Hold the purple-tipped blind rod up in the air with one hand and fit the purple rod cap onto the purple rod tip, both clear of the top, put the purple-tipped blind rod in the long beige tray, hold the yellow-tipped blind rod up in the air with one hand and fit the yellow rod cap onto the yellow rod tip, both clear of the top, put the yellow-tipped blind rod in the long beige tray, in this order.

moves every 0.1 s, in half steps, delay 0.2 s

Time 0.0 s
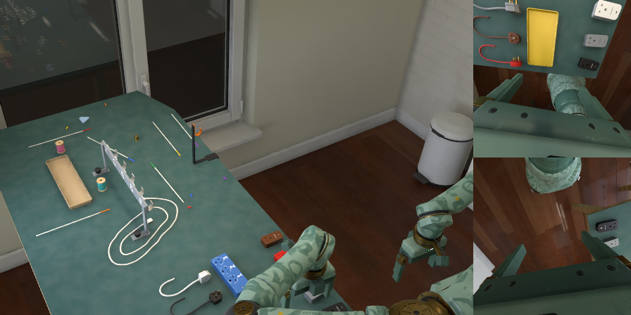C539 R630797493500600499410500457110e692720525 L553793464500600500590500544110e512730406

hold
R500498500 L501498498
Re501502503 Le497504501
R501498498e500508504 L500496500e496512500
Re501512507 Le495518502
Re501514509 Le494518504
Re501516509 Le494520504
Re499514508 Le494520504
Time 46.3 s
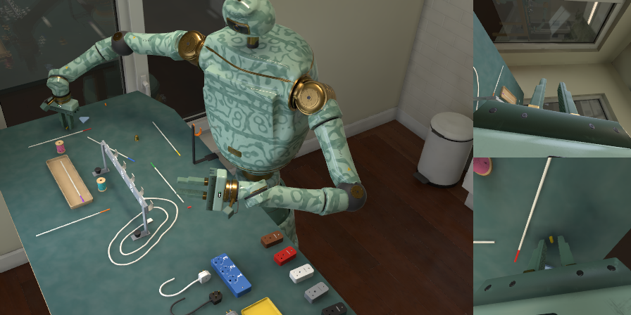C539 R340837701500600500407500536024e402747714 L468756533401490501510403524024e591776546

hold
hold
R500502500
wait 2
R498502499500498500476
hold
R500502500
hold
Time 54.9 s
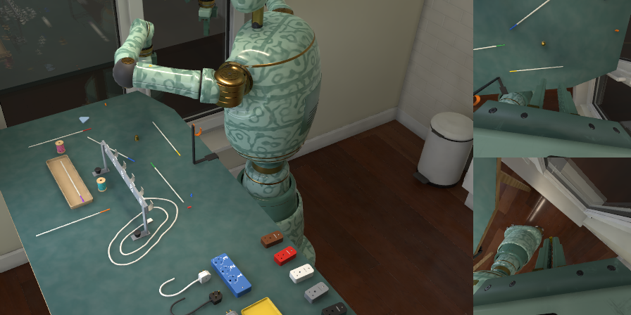C539 R475778792500600500513500599005e543739808 L424783695499600500467499594024e422726623

L536540461499448497500
L538540462500446500500
L538542462500446500500
L536544461498448499500
L536544461498448499500
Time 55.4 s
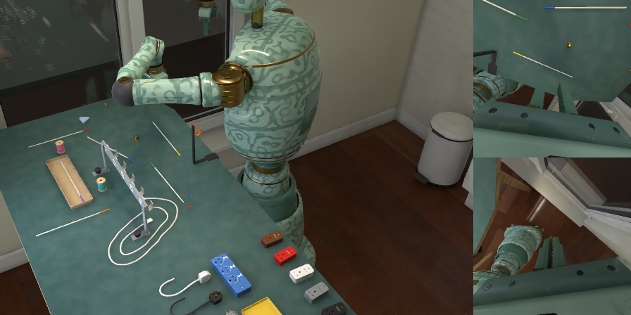C539 R475777792500600500513500599005e543739808 L434794684499600500425499566024e422738613

L535544463500448500500
L535544465501448498500
L533544468501448498500
L530544469500448500500
L528544470500448500500
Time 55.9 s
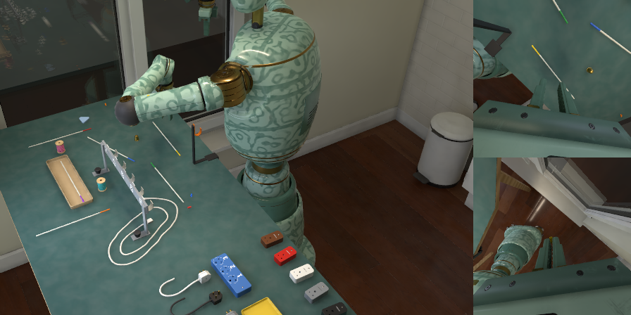C539 R475777792500600500513500599005e543739808 L443807674500600500402500521024e425750605

L524546473498448499500e521548476
L522546479498448499500
L519546482500448500500
L513542486500452500500
L508536492500460500500e509516493
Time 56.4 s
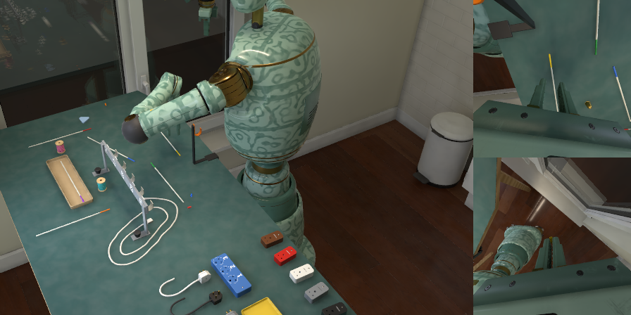C539 R475778792500600500513500599005e543739808 L450820667500600500404500470024e431762598

L503526497499472502500e503504499
L501514498500486500500
L500504500500494500500
L500500500
hold
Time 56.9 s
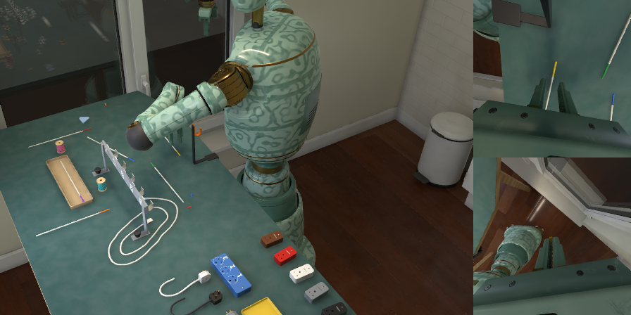C539 R475778792500600500513500599005e543739808 L450826666500600500414500449024e432765597

hold
hold
L499508502
L495518507500498500500
L492528509500496500500
L492532508502496501500
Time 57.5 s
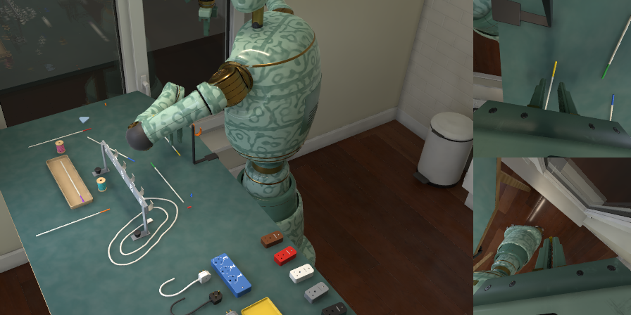C539 R475777792500600500513500599005e543739808 L450827667500600500414500449024e433766598

L496526505
L499518502500498500500e498502504
L501514498e496496505
L500510500e497496503
L500506500e497496501
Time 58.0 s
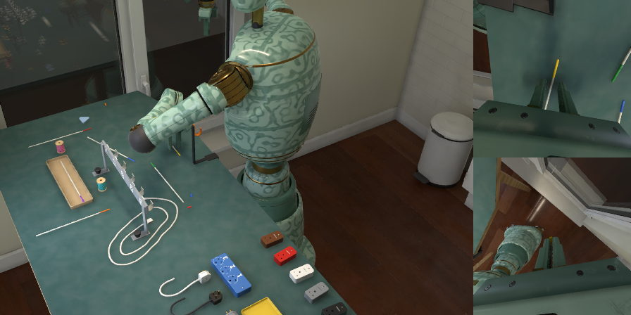C539 R475777792500600500513500599005e543739808 L449834668500600500415500447024e433769599

hold
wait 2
L500500500
hold
hold
L500500500500500500476
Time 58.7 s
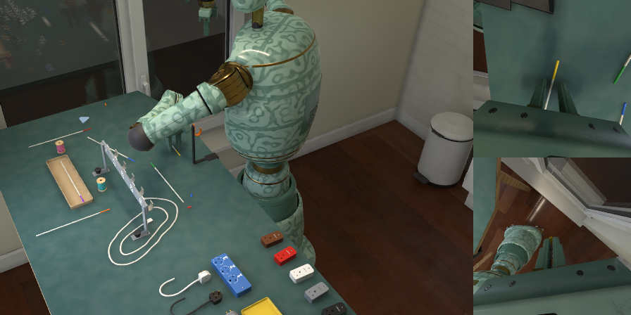C539 R475778792500600500513500599005e543739808 L449835668500600500416500446024e433768600

hold
L502500501
hold
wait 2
R498500488492500499500 L500492500
R494498473481500498500 L500480500
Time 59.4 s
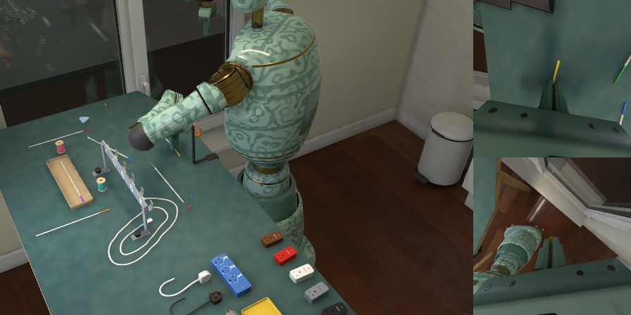C539 R475777792500600500513500599005e543739808 L448835668500600500416500446003e433768600

R487498449467502497500 L497460503502496496500
R481496422452502495500 L491440507503488493500
R478494404446502494500 L481428514506476485500
R478492393443502495500 L474422520507466479500
R477492386443502495500 L464422528510462476500
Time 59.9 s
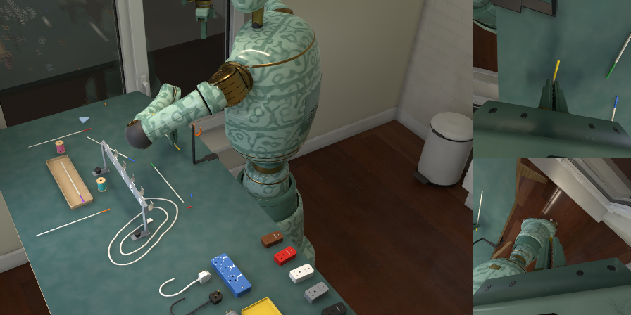C539 R471777778503596471514529595005e537745807 L447825670504600502419504441003e431763598

R475490385445502496500 L457424534515460476500
R475488385447502497500e464576467 L449428537516460478500
R477488386447502497500e465582459 L446430540516460478500
R476488388447502497500e467582449 L444432544519460480500
R473486391447502497500e469582441 L444434544520460483500
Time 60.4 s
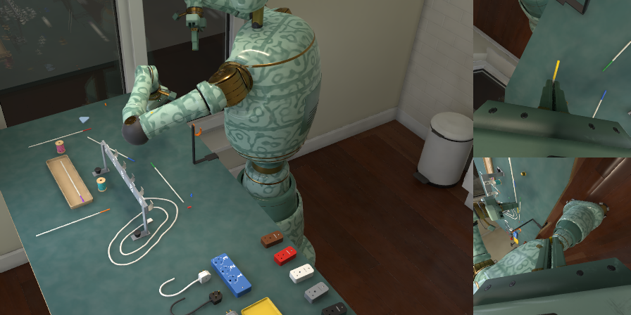C539 R464775747505568427518571568005e527763799 L436804678522596518449527418003e429759598

R471486390447502497500e469584430 L444436544522458483500
R467488393445502496500 L448438545524458484500
R463486397442504497500 L458442543525458487500
R459486407442504497500 L468446539526458489500
R459490424447504497500 L482452532525462493500
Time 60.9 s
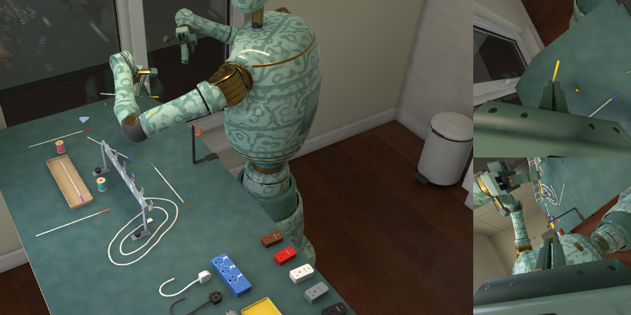C539 R455771717505524403521595524005e518785779 L421786691525585547490550414003e429760600

R458494441451504499500 L495462526522466494500
R461496459463502500500 L511472520517474496500
R465500474478502500500 L521480513512484498500
R473502486 L518488508
R483504495498502499500 L514494504
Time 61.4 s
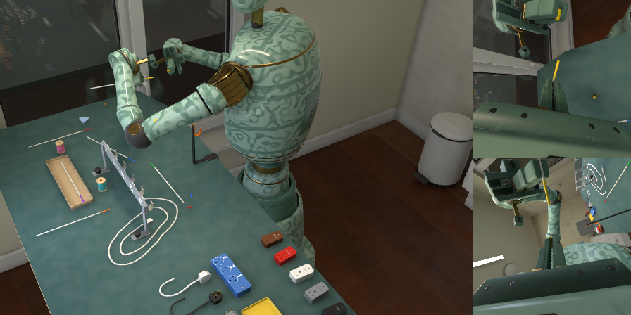C539 R443769701503481402522596482005e511794760 L419775698512572568519566427003e432766599

R492502499 L510498502
R498500499500500500500 L504500500
R501498498
hold
hold
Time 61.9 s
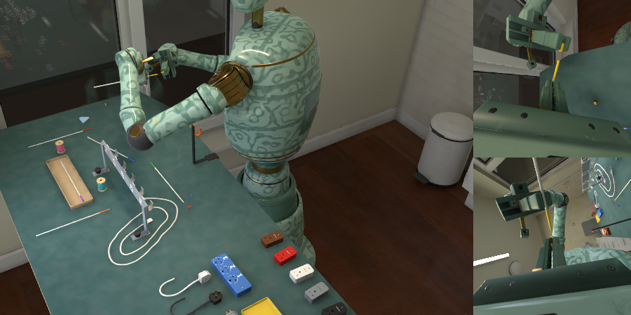C539 R440770699502478402523595480005e509794759 L421774699511571569520567428003e433767599

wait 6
R502498501
hold
hold
hold
hold
R498504499
R496506500501502498500
R493506501502502496500
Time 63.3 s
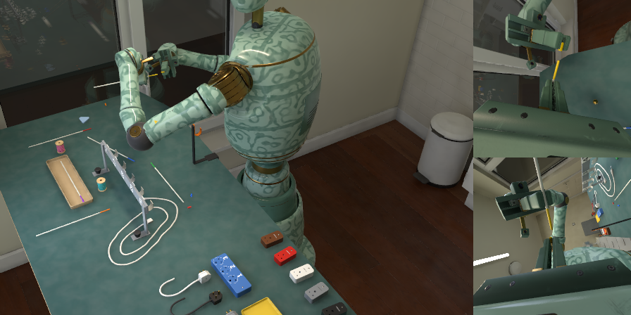C539 R440770699502479402523595480005e509793759 L421774699511572569520566428003e433767599

R493506501502502496500
R493506501
R493504501499502497500
R494502499
R496500498
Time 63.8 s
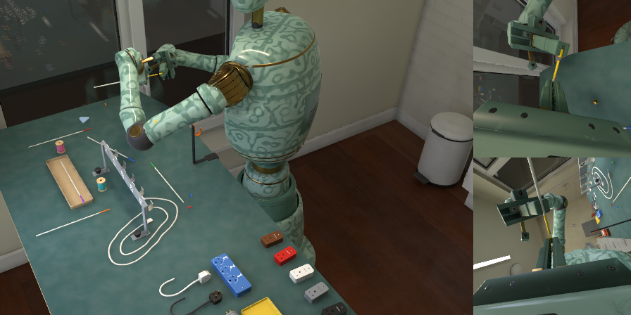C539 R437772700500479402525595480005e509793759 L421774699511572569520566428003e433767599

R496500498
R496500500
R496500500
R496500498
R496500498
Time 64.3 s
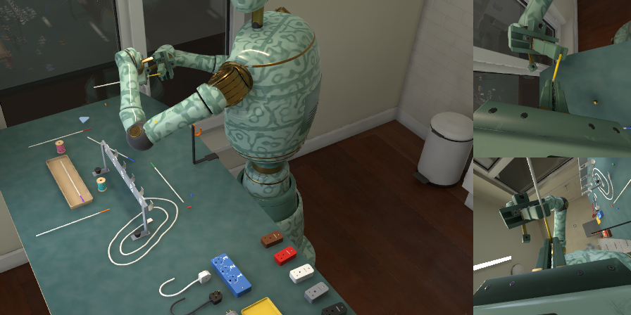C539 R436772700500479402525595479005e507793759 L421774699511572569520566428003e433767599

hold
R500500500
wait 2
R498500499
R494500499
R492502499
R492502499
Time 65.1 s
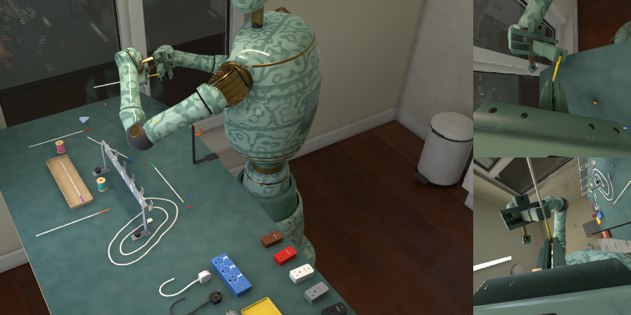C539 R435772700500479402525594479005e506792758 L421774699511572569520566428003e433767599

R492502499 L504498500
R492502499
hold
hold
R500500500
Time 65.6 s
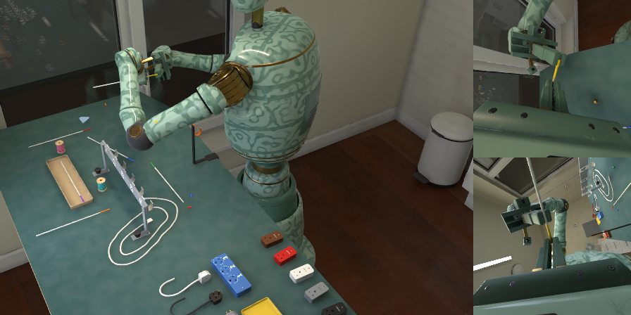C539 R433773700501478402525594479005e504791758 L421774699510572569520566428003e433767599

R502498501
R502498501
R502500501
hold
hold
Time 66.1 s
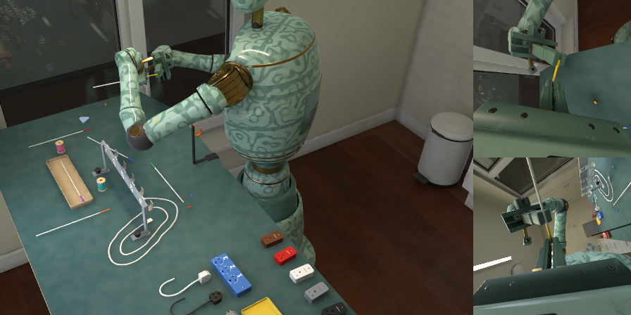C539 R434773700500479402525595479005e505791758 L421774699510572569520567428003e433767599

hold
hold
hold
R500500500500500500519
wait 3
R503498503
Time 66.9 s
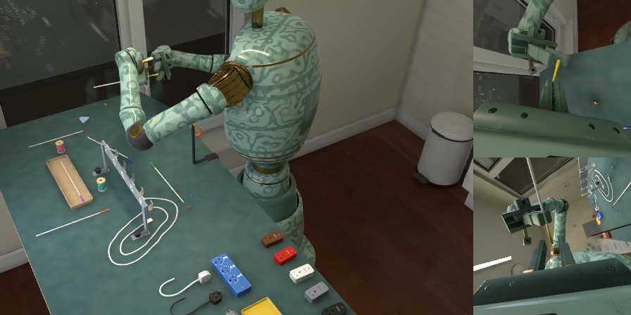C539 R433773700500479402525595479024e505791758 L422774699511572569520566428003e433767599

R506500511
R515502530e514504513
R527504555e527506529
R534504564e532502537 L499502493497504501500
R532504557e531500535 L493508482493510501500
R524500536e521500522 L479520456488518503500
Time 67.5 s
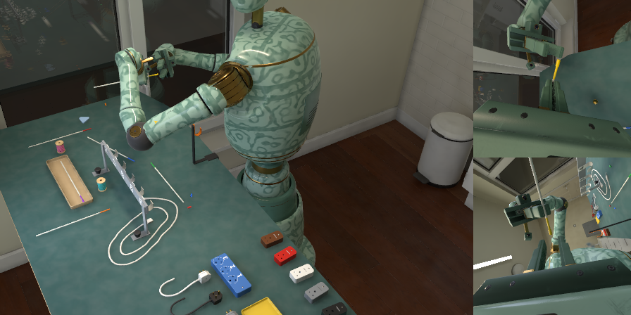C539 R438774709500479402525594479024e511792764 L421774699511572569519566428003e432766599

R512500514 L466532427482528506500
L456538410480534507500
L451538405480534507500
L450536407481530509500
L450536407481528509500
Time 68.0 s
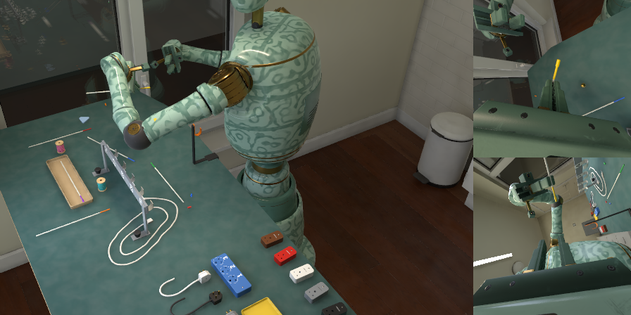C539 R442774715500479402525594479024e514792767 L413782682522581554498556417003e432758591

L451534405483526510500
L449534405485526511500
L448536406485526511500
L448536408486526513500
L448536406486526513500
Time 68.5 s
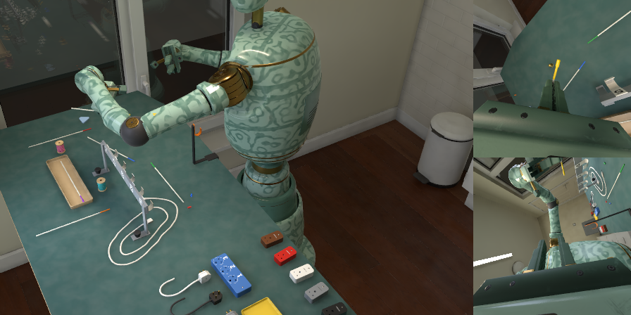C539 R442774715500479402525594479024e514792767 L398792656527590534471541414003e432749584

L448536406486526513500
L448536408487526514500
L448538408487528516500
L447540410488528517500
L448542413488530517500
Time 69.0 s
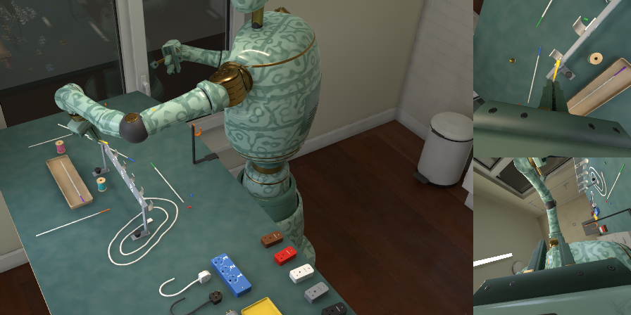C539 R442774715500479402525594479024e513792767 L383802630522596517446527420003e432746583

L448548413487532521500
L448554417488534523500
L455554431491534522500
L468550454493530521500
L480542474496522516500
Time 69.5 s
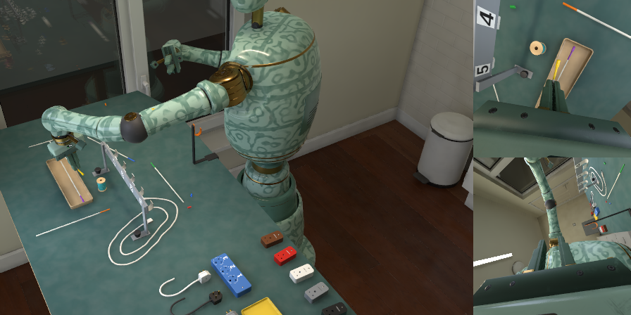C539 R442774715500479402525595479024e514792767 L369816607509600503422509438003e432748584

R502498501 L490534487
L495524496498502504500
hold
L502502501
hold
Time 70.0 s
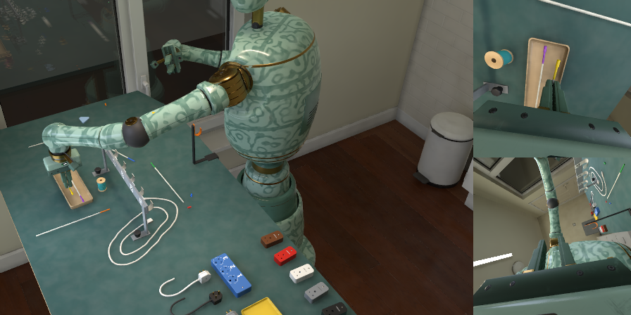C539 R442774715500479402525594479024e514792767 L365825601500600500414500449003e432752585

hold
hold
hold
L502508501
L504520500
L507528499502498501500
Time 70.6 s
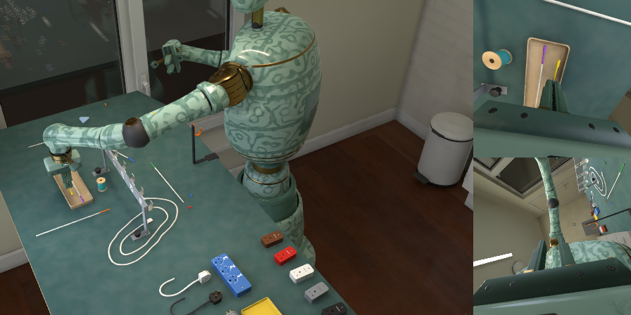C539 R442774715500479402525595479024e514792767 L365826601500600500414500449003e432752585

L507532499
L504528500
L502518501
L501512503
L500508500
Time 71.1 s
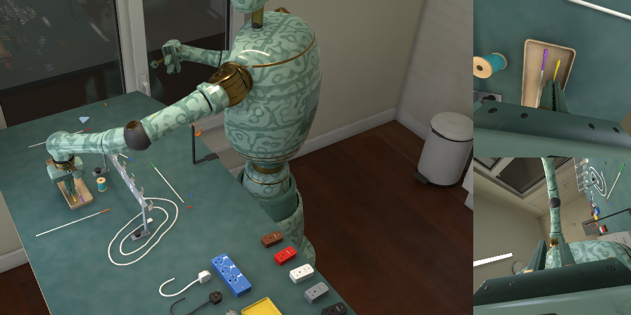C539 R442774715500479402525594479024e514792767 L366834601500600500415500448003e433756586

L500506500
hold
hold
L500506500500500500510
hold
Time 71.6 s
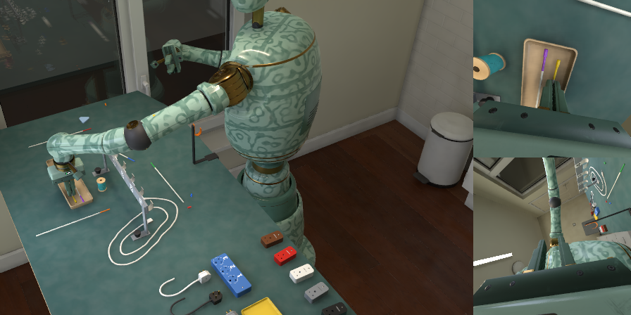C539 R442774715500479402525595479024e514792767 L366834601500600500415500448003e433756587

hold
hold
L500500500
L500494500
L503474499
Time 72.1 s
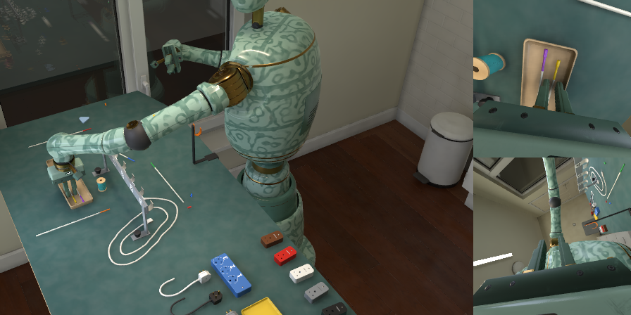C539 R442774715500479402525594479024e514792767 L366834601500600500415500448013e433756587

L506448501
L516432503
L526424505
L539426506
L551432507
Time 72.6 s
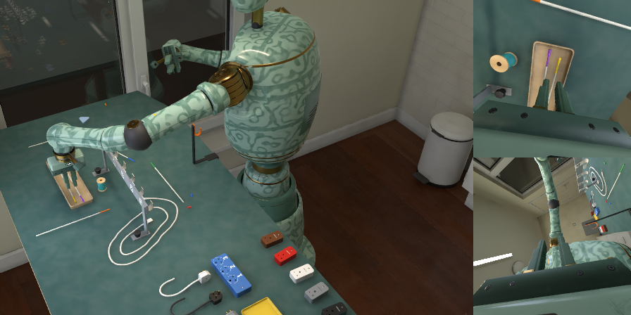C539 R442774715500479402525594479024e514792767 L369820602499600500415499448013e435749578

L561438509
L568442509
L560448508
L543458505502500496500
L526474505
